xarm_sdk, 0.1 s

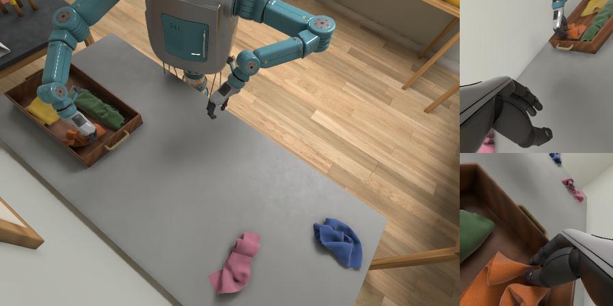R 610 -262 855, 1 -14 -99, 40 91 -12, 0, tips 16 39 125, 24 51 126, 4 49 125. L 438 224 1012, 0 1 -100, -81 58 1, 34, tips 15 -23 125, 21 -72 126, 4 -71 125. Base. Camera 1042 312 1792, -49 0 -87, -22 97 12
right.set_servo_cartesian([610.1, -261.7, 855.3, -173.0, 4.0, 156.6])
right.set_gripper_position(0)
right.move_thumb(15.9, 38.7, 125.4)
right.move_index(24.1, 51.0, 125.9)
right.move_middle(4.0, 48.8, 125.0)
left.set_servo_cartesian([438.3, 223.7, 1011.6, 179.7, 0.4, -125.4])
left.set_gripper_position(299)
left.move_thumb(14.7, -22.7, 124.6)
left.move_index(21.0, -71.5, 125.5)
left.move_middle(4.0, -71.4, 125.5)
base.move(0.0, 0.0, 0.0)

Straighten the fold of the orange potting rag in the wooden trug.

right.set_servo_cartesian([612.3, -258.7, 850.3, -172.6, 4.0, 156.7])
right.move_thumb(17.2, 58.4, 118.1)
right.move_index(19.9, 37.8, 120.2)
right.move_middle(4.5, 44.1, 122.6)
left.set_gripper_position(301)
left.move_thumb(14.8, -22.4, 124.6)
base.move(-0.1, -0.1, 0.0)
